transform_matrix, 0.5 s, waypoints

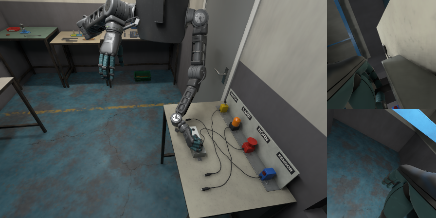R 656 -47 1367, 0 0 -100, 100 0 0, 96, tips 15 -12 123, 21 106 124, 4 106 125, -13 107 122. L 597 390 917, 3 96 -29, -100 2 -4, 0, tips 16 -36 105, 18 -57 108, 6 -45 63, -10 -43 55. Base. Camera 1212 250 1693, -74 -13 -66, -20 98 4
right matrix: 0.000 1.000 0.001 0.656 1.000 0.000 0.001 -0.047 0.001 0.001 -1.000 1.367; gripper: 0.096; thumb: 0.015 -0.012 0.123; index: 0.021 0.106 0.124; middle: 0.004 0.106 0.125; ring: -0.013 0.107 0.122
left matrix: 0.030 -0.999 0.034 0.597 -0.293 0.024 0.956 0.390 -0.956 -0.039 -0.292 0.917; gripper: 0.000; thumb: 0.016 -0.036 0.105; index: 0.018 -0.057 0.108; middle: 0.006 -0.045 0.063; ring: -0.010 -0.043 0.055
base: 0.000 0.000 0.000

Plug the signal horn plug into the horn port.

right matrix: 0.000 1.000 -0.001 0.654 1.000 0.000 0.000 -0.048 0.000 -0.001 -1.000 1.366
left matrix: 0.016 -0.999 0.029 0.585 -0.290 0.023 0.957 0.393 -0.957 -0.024 -0.290 0.899; thumb: 0.021 -0.059 0.089; index: 0.024 -0.033 0.089; middle: 0.007 -0.045 0.063; ring: -0.010 -0.042 0.056
base: -0.001 0.000 0.000
